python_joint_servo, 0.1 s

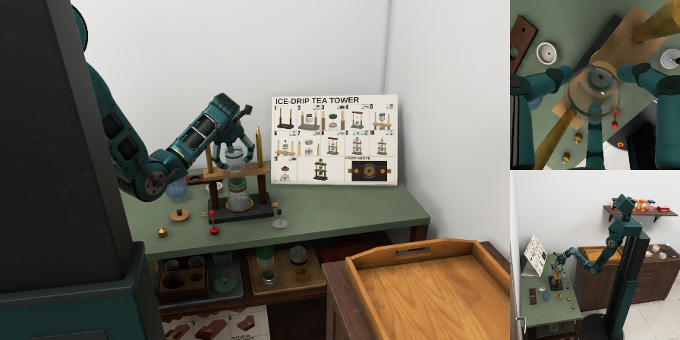R joints 47 14 99 41 -73 123, 469 -281 188, 30 -11 -95, -94 -18 -27, 56, tips 0 -36 152, 32 18 152, -32 18 152. Torso joints 745. Base. Camera -653 -285 743, 88 -4 -47, -9 -99 -7
arm.servo_j([0.813, 0.239, 1.737, 0.717, -1.278, 2.141])
arm.gripper.move(0.056)
arm.move_thumb(0.000, -0.036, 0.152)
arm.move_index(0.032, 0.018, 0.152)
arm.move_middle(-0.032, 0.018, 0.152)
torso.move(0.745)
base.move(0.000, 0.000, 0.000)

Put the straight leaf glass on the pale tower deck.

arm.servo_j([0.813, 0.239, 1.736, 0.717, -1.277, 2.140])
arm.gripper.move(0.062)
arm.move_thumb(0.000, -0.039, 0.152)
arm.move_index(0.034, 0.019, 0.152)
arm.move_middle(-0.034, 0.020, 0.152)
